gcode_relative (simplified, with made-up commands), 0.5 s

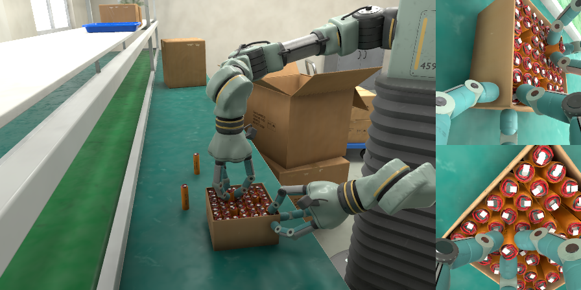R 565 -339 838, 0 0 -100, 50 87 0, 14, tips 0 -14 145, 13 8 145, -13 8 145. L 563 -218 817, 8 -84 -53, 5 -53 85, 21, tips 0 17 146, 17 -9 146, -16 -9 146. Camera 1112 43 1223, -74 -56 -37, -60 80 -2

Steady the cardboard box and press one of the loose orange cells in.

T1 G91 G1 X0.0 Y0.0 Z0.0 A0.0 B0.0 C0.0 S21.7
T1 M100 (thumb) 0.0 -7.1 1.5
T1 M100 (index) 5.7 3.3 1.9
T1 M100 (middle) -6.1 3.3 2.0
T2 G91 G1 X0.0 Y0.0 Z0.0 A0.0 B0.0 C0.0 S5.9
